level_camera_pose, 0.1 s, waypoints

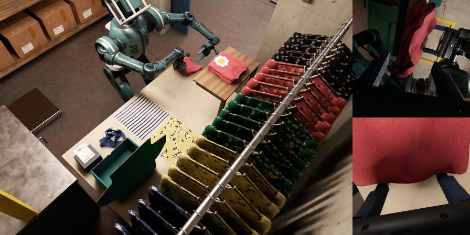R 64 1478 1361, 7 100 6, 75 -1 -66, 80. L 226 1490 1537, -65 15 -74, -9 -99 -11, 70. Base. Camera 1501, 2 84 54, 100 -3 0
R516869590507600506575499434080 L557872634435515426491401489070 B500500500

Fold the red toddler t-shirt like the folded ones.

L556873633434515426491401488070
